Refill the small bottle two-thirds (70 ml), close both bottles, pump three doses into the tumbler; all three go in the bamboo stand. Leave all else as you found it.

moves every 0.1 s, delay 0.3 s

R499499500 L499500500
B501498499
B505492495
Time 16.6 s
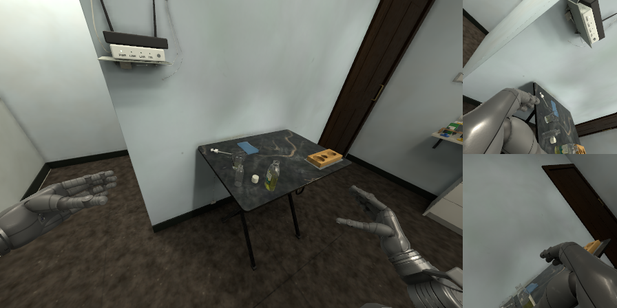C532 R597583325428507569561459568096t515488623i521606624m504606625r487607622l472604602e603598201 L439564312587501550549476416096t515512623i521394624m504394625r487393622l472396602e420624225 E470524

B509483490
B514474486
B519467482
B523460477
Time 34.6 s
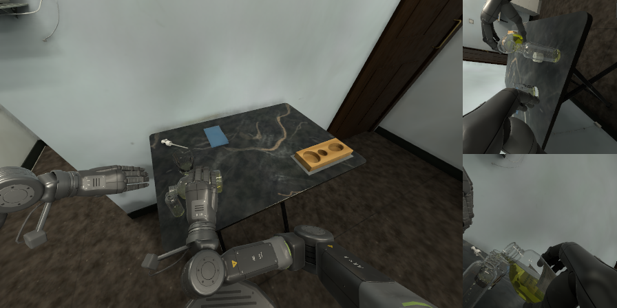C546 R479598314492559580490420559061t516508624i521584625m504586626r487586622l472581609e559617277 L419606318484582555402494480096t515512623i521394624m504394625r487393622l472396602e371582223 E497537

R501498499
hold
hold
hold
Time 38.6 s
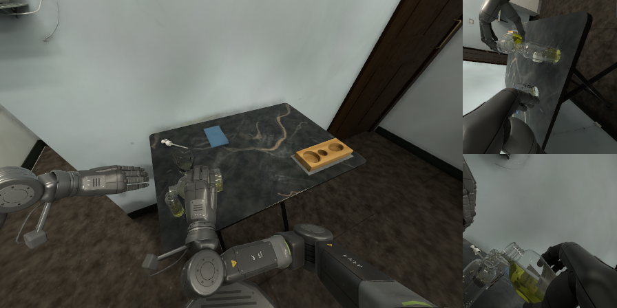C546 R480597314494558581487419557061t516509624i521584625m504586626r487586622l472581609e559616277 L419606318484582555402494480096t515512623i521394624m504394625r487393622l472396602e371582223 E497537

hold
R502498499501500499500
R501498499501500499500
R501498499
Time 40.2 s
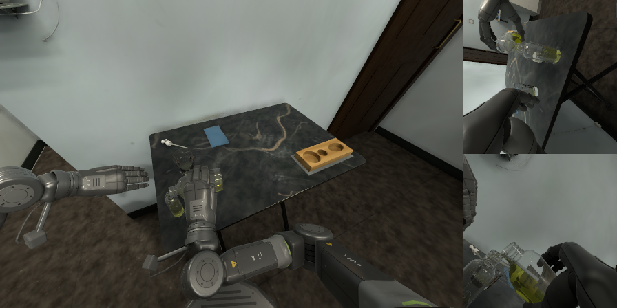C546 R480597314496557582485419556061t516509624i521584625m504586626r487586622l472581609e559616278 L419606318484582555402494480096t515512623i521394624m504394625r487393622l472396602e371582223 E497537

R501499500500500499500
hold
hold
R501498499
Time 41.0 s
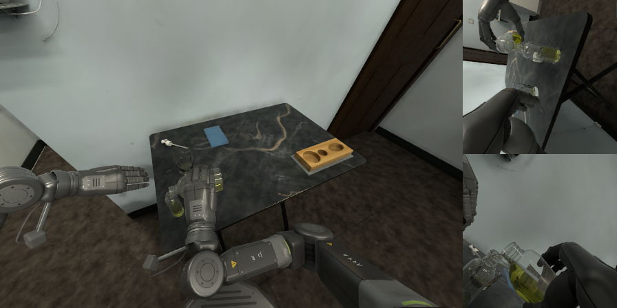C546 R480596314496557582484418556061t516509624i521584625m504586626r487586622l472581609e559616278 L419606318484582555402494480096t515512623i521394624m504394625r487393622l472396602e371582223 E497537

hold
R501498499500500499500
hold
hold
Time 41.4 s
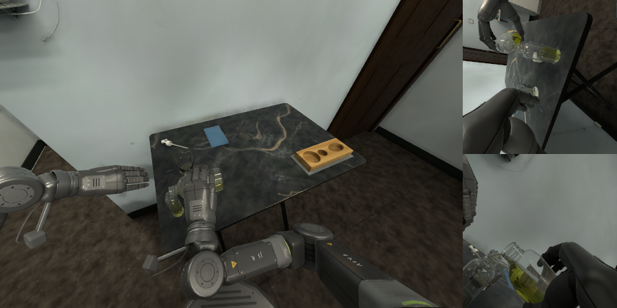C546 R480596314496557582484418555061t516509624i521584625m504586626r487586622l472581609e559616278 L419606318484582555402494480096t515512623i521394624m504394625r487393622l472396602e371582223 E497537

hold
hold
hold
hold
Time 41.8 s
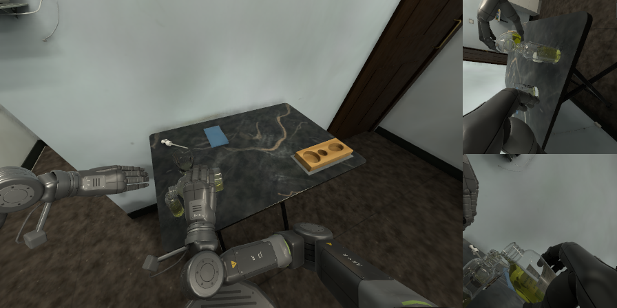C546 R480596314497557582484418556061t516509624i521584625m504586626r487586622l472581609e559616278 L419606318484582555402494480096t515512623i521394624m504394625r487393622l472396602e371582223 E497537

hold
hold
hold
R500499500
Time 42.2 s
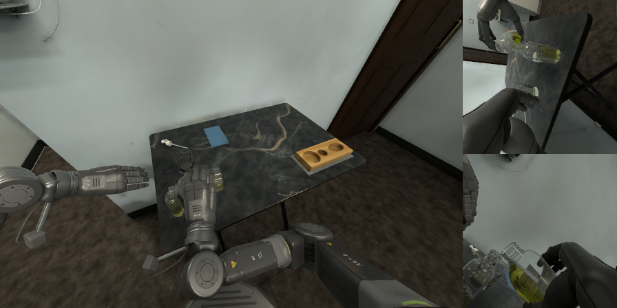C546 R480596314497557582484418556061t516509624i521584625m504586626r487586622l472581609e559616278 L419606318484582555402494480096t515512623i521394624m504394625r487393622l472396602e371582223 E497537

R500499501501500499500
hold
R501498500
hold
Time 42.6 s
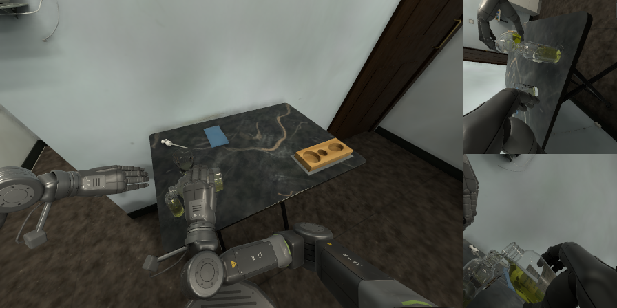C546 R480596314497557582484418556061t516509624i521584625m504586626r487586622l472581609e559616278 L419606318484582555402494480096t515512623i521394624m504394625r487393622l472396602e371582223 E497537

hold
hold
hold
R500498499500500499500
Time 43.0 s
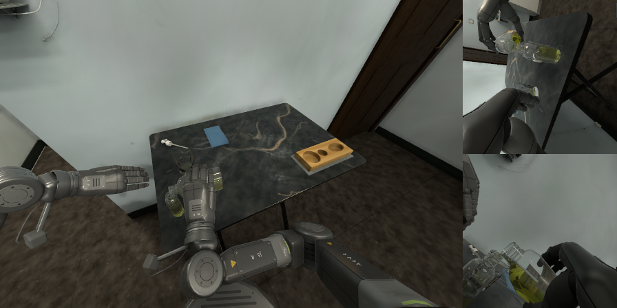C546 R480596314497556583483418555061t516509624i521584625m504586626r487586622l472581609e559615278 L419606318484582555402494480096t515512623i521394624m504394625r487393622l472396602e371582223 E497537

hold
hold
hold
hold
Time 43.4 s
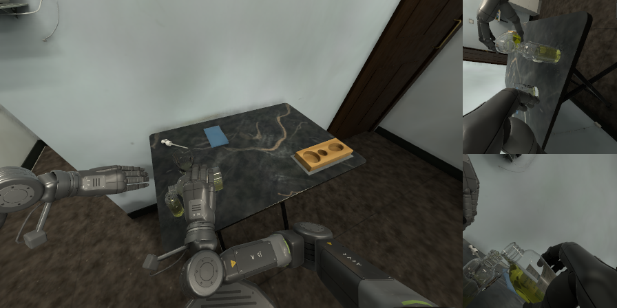C546 R480596314497556583483418555061t516509624i521584625m504586626r487586622l472581609e558615278 L419606318484582555402494480096t515512623i521394624m504394625r487393622l472396602e371582223 E497537

hold
R501499499501500500500
hold
R501500499500500501500
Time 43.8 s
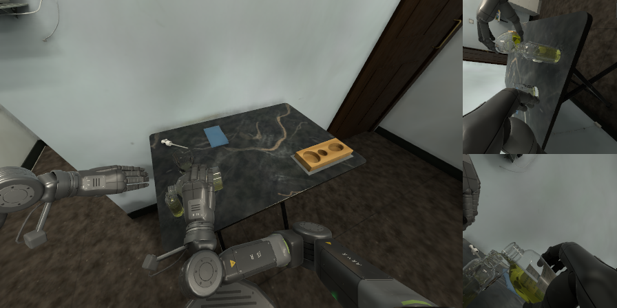C546 R479596314498556583482418555061t516509624i521584625m504586626r487586622l472581609e558615278 L419606318484582555402494480096t515512623i521394624m504394625r487393622l472396602e371582223 E497537

R501501499498500503500
R502502500497500505500
R502503500497500507500e502502498
R502503500497500508500
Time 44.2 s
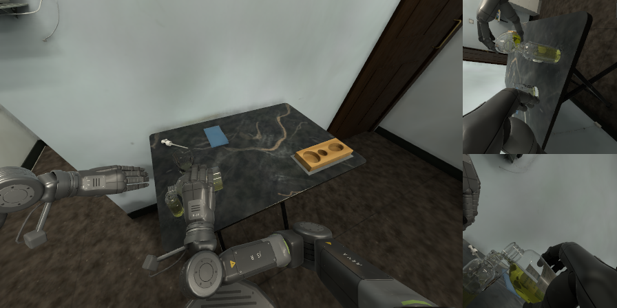C546 R479596314498556583482418554061t516509624i521584625m504586626r487586622l472581609e558615278 L419606318484582555402494480096t515512623i521394624m504394625r487393622l472396602e371582223 E497537

R501504499497500509500
R501504499496500510500
R501503499496500511500
R501501500
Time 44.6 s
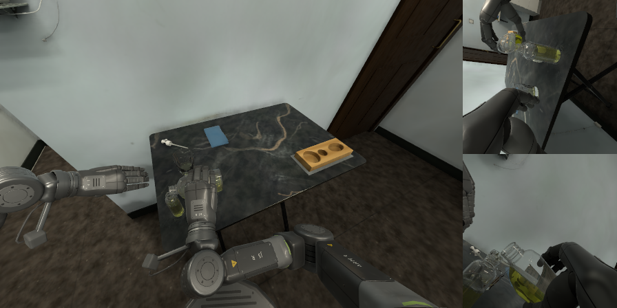C546 R480598314493558581489419558061t516509624i521584625m504586626r487586622l472581609e559616277 L419606318484582555402494480096t515512623i521394624m504394625r487393622l472396602e371582223 E497537

R501500500499500503500
hold
hold
hold
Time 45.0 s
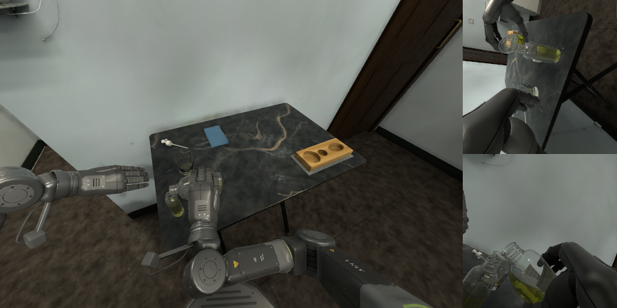C546 R479599314485561578500421561061t516509624i521584625m504586626r487586622l472581609e560618274 L419606318484582555402494480096t515512623i521394624m504394625r487393622l472396602e371582223 E497537

hold
hold
hold
hold
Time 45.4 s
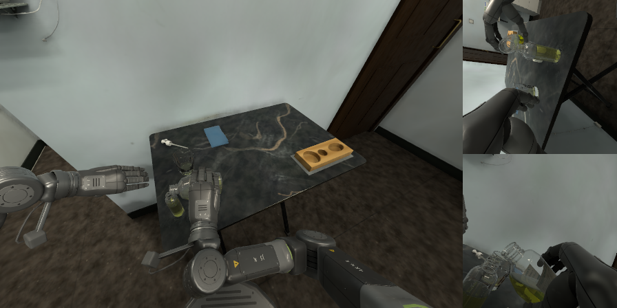C546 R479599314485561578500421562061t516509624i521584625m504586626r487586622l472581609e560619274 L419606318484582555402494480096t515512623i521394624m504394625r487393622l472396602e371582223 E497537

hold
hold
hold
hold
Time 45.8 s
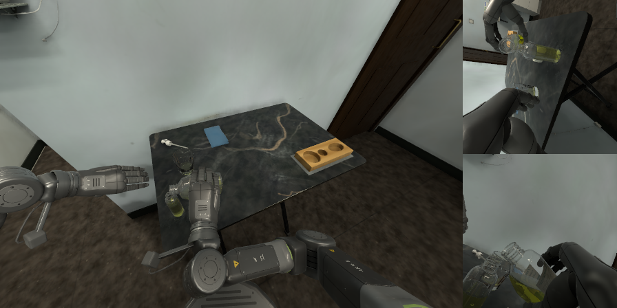C546 R479599314485561578500421562061t516509624i521584625m504586626r487586622l472581609e560618274 L419606318484582555402494480096t515512623i521394624m504394625r487393622l472396602e371582223 E497537

hold
hold
Lr500502501
Li501500500m501500500r500525500l501510505
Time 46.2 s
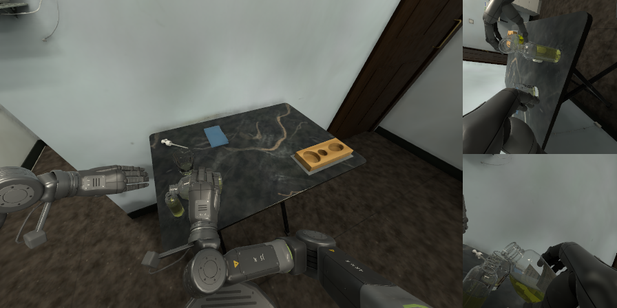C546 R479599314485561578500421562061t516509624i521584625m504586626r487586622l472581609e560618274 L419606318484582555402494480096t515512623i521394624m504394625r487393622l472396602e371582223 E497537

Li502500500m502500500r501555484l504540505
Lr502560458l507562484
Li502500500r502540446l506553457
Ll503526455
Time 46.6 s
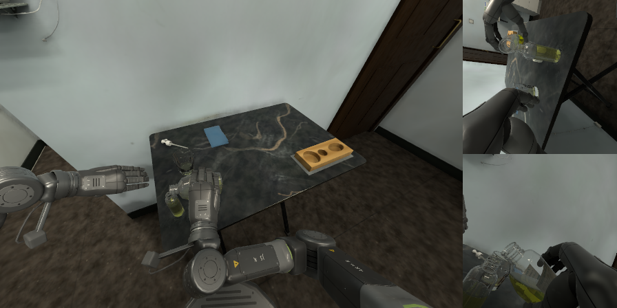C546 R479599314485561578500421562061t516509624i521584625m504586626r487586622l472581609e560618274 L419606318484582555402494480096t515512623i521394624m504394625r487399623l472397603e371582223 E497537

Ll500503472
Lr501500495l500500493
R501499499499500501500 L501497500499499500500t500497501i500506501m500503500l501500496
R503500499497500506500 L502489500498494499500t500491501i500512501m500509500r500500499
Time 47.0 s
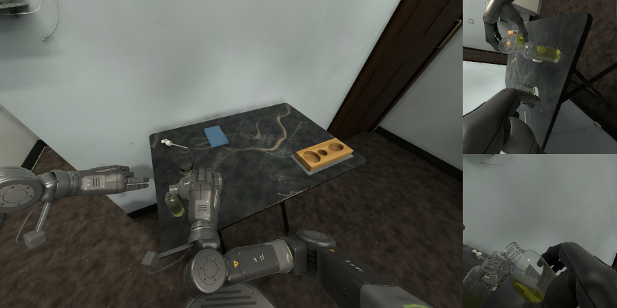C546 R479599314485561578500421562061t516509624i521584625m504586626r487586622l472581609e560618274 L419606318484582555402494480096t515512623i524395624m506394625r490460571l479462570e371582223 E497537

R504502500495500511500 L504480501496489498500t500489501i500514501m500512500
R506503501494499515500e509505493 L506470501494484496500t500489500i500512500m500512500
R508504503492498517500e514504493 L508465502493481496500t500489500i500510500m500512500
R513503505490496517500e522502494 L513464502492479495500t500493500i500504500m500510500
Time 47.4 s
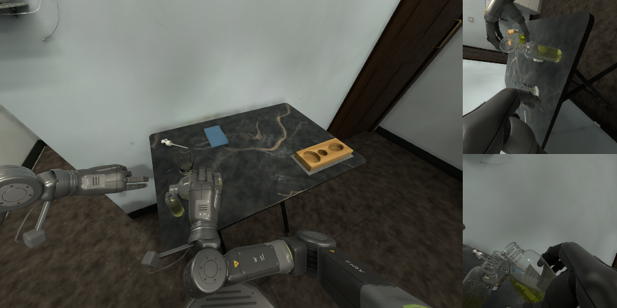C546 R479600314483562577502422563061t516509624i521584625m504586626r487586622l472581609e560619273 L419605318483583554403494478095t515509624i524401625m506397625r490460566l479462560e371581224 E497537

R517502508488494517500e530501493 L519467503492477495500t500493500i500503500m500505500
R521501510487491517500e539497495 L530472504492477494500t500498500m501500500
R523501512487489516500e546492497 L540477504493478493500t500491500i500505500m500503500r500499499l500499499
R524501513487488516500e550487497 L549483504495480493500t500498500i500501500m500502500r500499500l500499500
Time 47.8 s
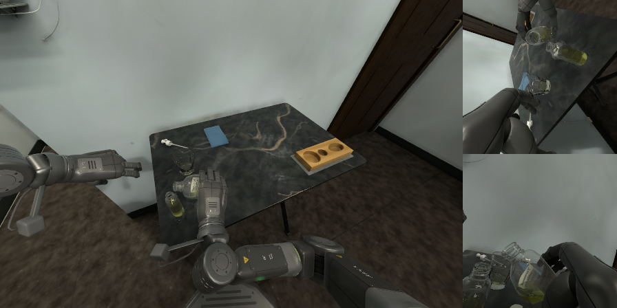C546 R482601315467564569516431571061t516509624i521584625m504586626r487587622l472581609e566621270 L422593319476588541411496455067t515495624i524414626m506412625r490460566l479461560e369575232 E497537

R524500513487488516500e551483495 L554488504496481494500t500493500i500503500m500504500l500500499
R524500512487488516500e550480494 L556493503496482494500t500502500i500498500m501500500r500500501l500500501e538502561
R524501511487488516500e549477492 L557497503496483494500m500499500e534489553
R523501512487489516500e547474491 L555502503496483494500m500499500e529480545
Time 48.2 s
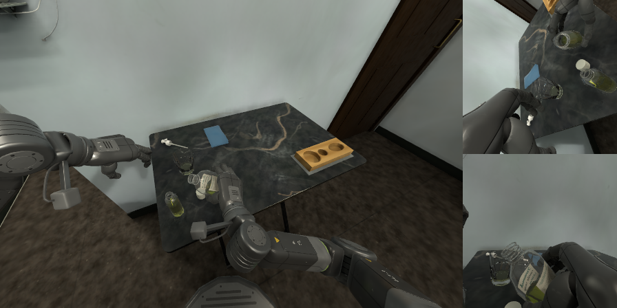C546 R489602319444565552519449584061t516509624i521584625m504586626r487587622l472581609e583618268 L436584319474594524427498431057t515489624i524418626m506416625r490459565l479461559e378580255 E497537

R523501512487489516500 L554506503497481493500e529477540
R523501512487488516500 L548514502497479491500e527483532
R523502512487488516500 L540520501497478490500e524490524
R521501512487488516500 L527527501498478490500e515496513
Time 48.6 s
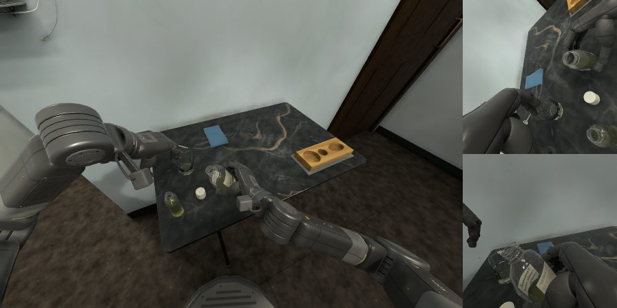C546 R497603323424558530513469594061t516509624i521584625m504586626r487587622l472581609e602609265 L457583320477596513445498416059t515490624i524416626m506416625r490459566l478461560e391577276 E497537

R519502511488490515500 L517531500498478490500e510505505
R515507509491492511500 L509535500499479490500
R510511506494495507500 L505535499499480491500
R505513502497497504500 L502530499500483493500
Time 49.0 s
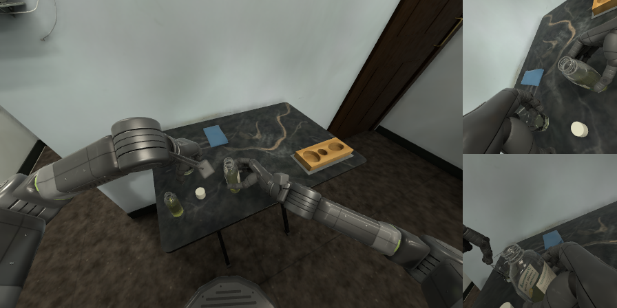C546 R505604327410543507502489599061t516509624i521584625m504586626r487587622l472581609e616597262 L474591321486599504471500404060t515490624i524416626m506416625r490459566l478461560e400572286 E497537

R501511499 L501521499500488495500
R500507498 L500511499500493497500
L500503499
hold
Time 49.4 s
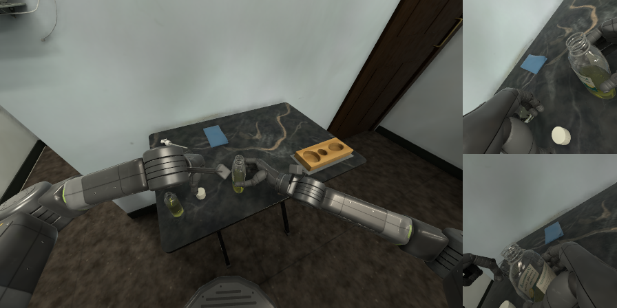C546 R509607329405532496495498600061t516509624i521584625m504586626r487587622l472581609e621589263 L477605321497600500498500400060t515491624i524416626m506416625r490459566l478461560e403580285 E497537

hold
hold
hold
L499499499
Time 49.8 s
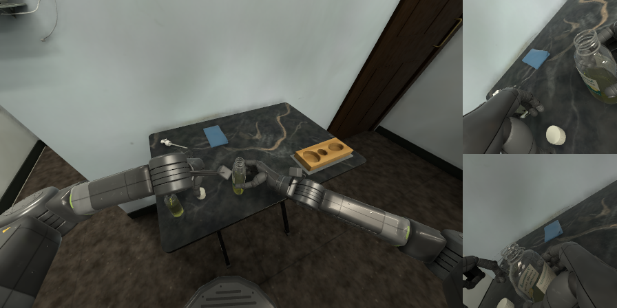C546 R509609329405531496495498600061t516509624i521584625m504586626r487587622l472581609e620590263 L477608321500600500504500400060t515491624i524416626m506416625r490459566l478461560e403582284 E497537

hold
hold
L499500499t500499500
L499507499t500495500i500504500m500505500
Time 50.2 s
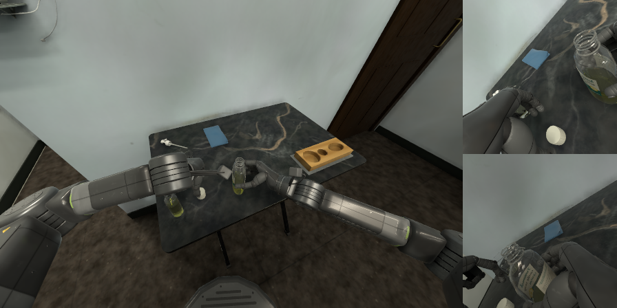C546 R509609329405532496495498600061t516509624i521584625m504586626r487587622l472581609e620590263 L477608321500600500504500400060t515491624i524416626m506416625r490459566l478461560e403582284 E497537

L499516499
L499522499t500495500i500505500m500505500
L499522499t500496500i500505500m500505500
L499520499t500496500i500505500m500505500
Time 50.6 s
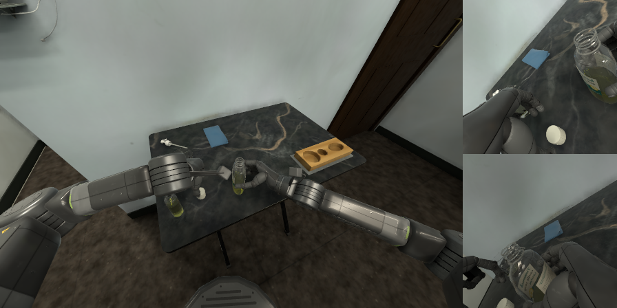C546 R509609329405532496495498600061t516509624i521584625m504586626r487587622l472581609e620590263 L477608321500600500504500400058t515489624i524416626m506417625r490459566l478461560e403583284 E497537

L499516500t500496500i500505500m500505500e497504495
L499510499t500496500i500506500m500505500
L500503499t500496500i500506500m500505500
Lt500496500i500506500m500505500
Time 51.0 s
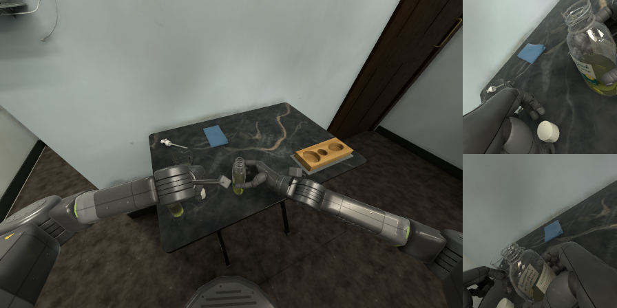C546 R509609329405532496495498600061t516509624i521584625m504586626r487587622l472581609e620590263 L477617321500600500504500400046t515484624i524423626m506423625r490459566l478461560e402587281 E497537

Lt500496500i500506500m500505500
Lt500496500i500506500m500505500
Lt499496500i500506500m500505500
Lt499499500i500506500m500505500
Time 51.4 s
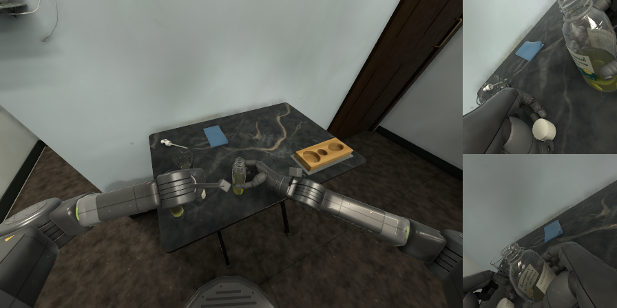C546 R509609329405532496495498600061t516509624i521584625m504586626r487587622l472581609e620590263 L477620321500600500504500400034t515479624i524430626m506430625r490459566l478461560e401587280 E497537

Lt500495499i500503499m500502499l500500499
Lt501486497i499505498m500505498r500500497l501500498
Lt502477494i498508497m500507496l501500497
Lt503477494i498510497m500509496r500500497
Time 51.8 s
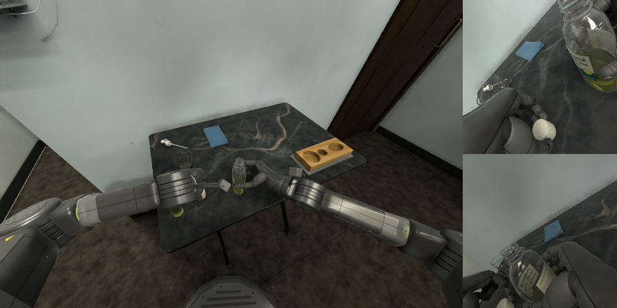C546 R509609329405532496495498600061t516509624i521584625m504586626r487587622l472581609e620590263 L477620321500600500504500400028t515478625i524436626m506434626r490459566l478461560e401587280 E497537

Lt502477494i498512497m499511496r500500497l501500497
Lr500500497
Ll501500498
Lr500500497l500500498
